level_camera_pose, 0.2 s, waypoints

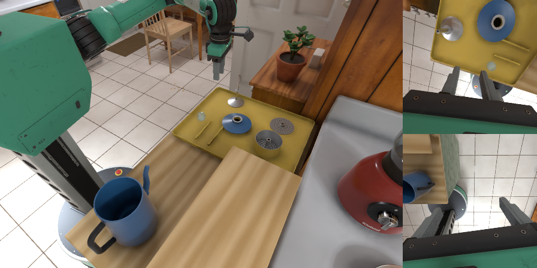R -320 254 -29, 0 100 0, -40 0 -92, 110. L 55 424 688, 1 100 0, -40 0 -92, 38. Base. Camera 1459, -1 74 67, 100 2 0
R420563243500600500460500408110 L514606422501600500460500408038 B500500500

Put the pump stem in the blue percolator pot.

L517607424
